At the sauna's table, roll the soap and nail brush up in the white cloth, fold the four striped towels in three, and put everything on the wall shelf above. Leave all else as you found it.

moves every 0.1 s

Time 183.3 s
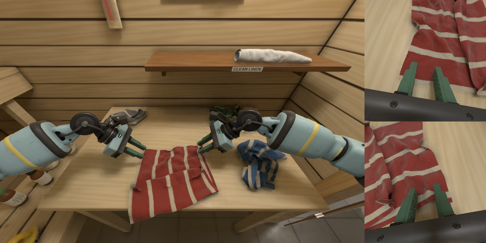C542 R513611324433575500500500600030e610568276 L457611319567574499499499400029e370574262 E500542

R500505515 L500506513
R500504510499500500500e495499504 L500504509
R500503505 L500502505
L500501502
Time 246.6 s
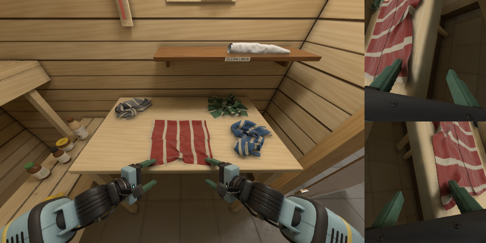C542 R520627309445554564500423564080e616605234 L467627308554553565501577436079e372602233 E500542

R500502500 L500502500e502502498
R500503500 Le502503497
R500504500 L500503500
R500500500 L500500500
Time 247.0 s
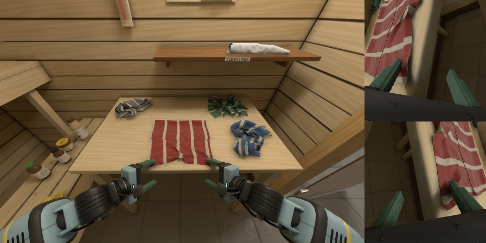C542 R520627309445553565500423564081e616606234 L467627308554553565500577437080e372603232 E500542

hold
hold
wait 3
R500501501 L500501500
L500502500499500500500
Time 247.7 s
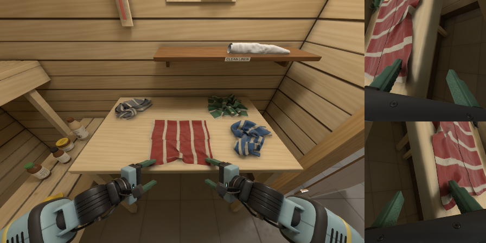C542 R520627309445554564500423564080e616606234 L467627308554553565500577436079e372603232 E500542

R500501500500500499500 L499502499
R501502498 L498502498
R501502495e498504493 L497502496
R501502493e497507488 L496502493
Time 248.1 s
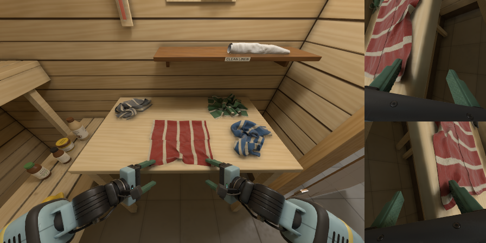C542 R520627308446554565499423563081e616606233 L467627307554553565500577436080e371602231 E500542

R501502490e496508485 L495502491
R501502488e495509483 L495502490e498501487
R501502489e495509483 L496502490e500504485
R501502489e495508484 L496502490e500504486
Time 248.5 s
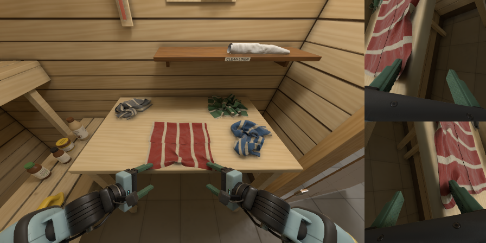C542 R521627303445553565500423563081e614610226 L465627303555553565500577436080e370602227 E500542

R501502490e495507484 L496502491e500503487
R501502490e494506484 L497502491e500502487
R501502490e494506484 L497502490e501503487
R501502491e495506485 L497502491e501503487
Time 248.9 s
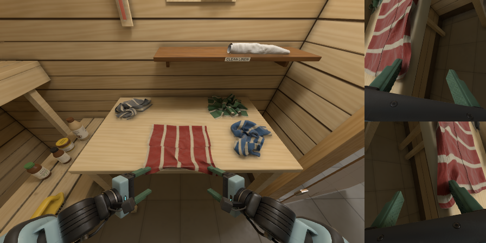C542 R521627299445553565500423563081e612612219 L464627299555553565500577436080e370603221 E500542

R501502495e496504491
R501502498 L499502498
hold
hold
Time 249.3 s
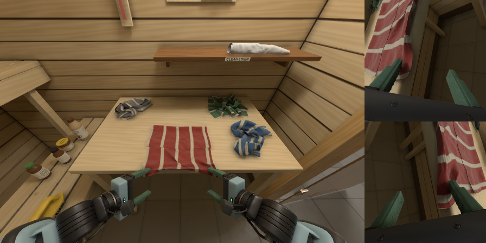C542 R521627298445553565500422563081e611613217 L464627298555553565500577436080e370604219 E500542

R501500500504500500494e480515475 L500500501505500500495e517519475
R503499501510500500486e465523455 L499498502511500500487e532532455
R504498501513501500500e464519454 L497498501514499501500e536529451
R504499503514501499492e473510463 L497498503515499501492e531520460
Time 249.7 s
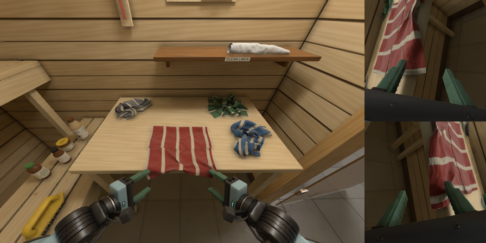C542 R522626299445543572500414551060e601620203 L463626299554542572500586449060e380613205 E500542

R504499504514500499500e480504471 L498498504515499500500e526513468
R504499504514500500492e487501477 L499499504514499500493e521508474
R503498503515500500500e491499482 L499498503514499500500e517506480
R502498503515500500493 L499498503515500500492
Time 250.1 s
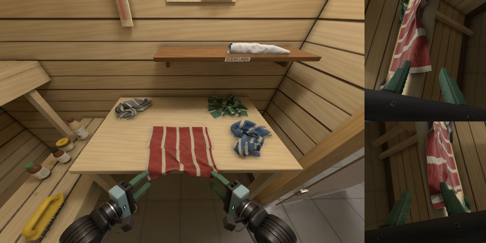C542 R523625301445526580499405531044e594621193 L463625300554526580500595469045e390617194 E500542

R501498503515500500500e494500489 L499498503515500500500
R501498503514500500481 L500497503514500500481
R501496503512500500500e496500495 L500495502512500500500
R501493502510500500471e496500497 L500492502510500500471e507502496
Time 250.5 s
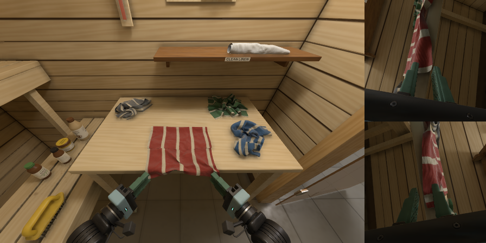C542 R524623302445510583500401512018e593621190 L462623301554510584500599488018e392618190 E500542

R500491502506500500500e496501498 L500490502506500500500e507503497
R500490501 L500490502
R500493501 L500494501
L500497500
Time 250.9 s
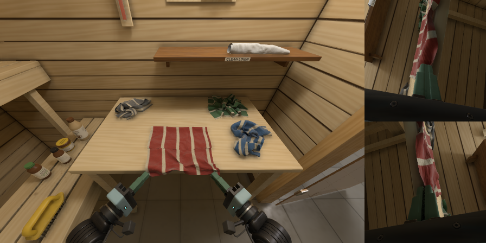C542 R524620302445507583500400508002e592621189 L462620302554507584500600492000e394618190 E500542

hold
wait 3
L500501500
hold
L500501500
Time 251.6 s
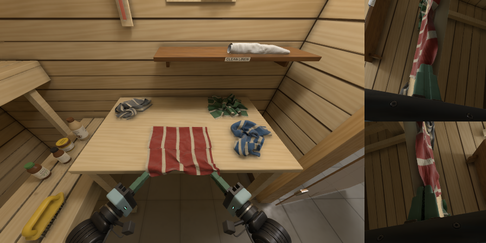C542 R524620302445507583500400508002e592621189 L462620302554507584500600492000e394618190 E500542

hold
hold
hold
L500501498501500500526
L499501497501500500540
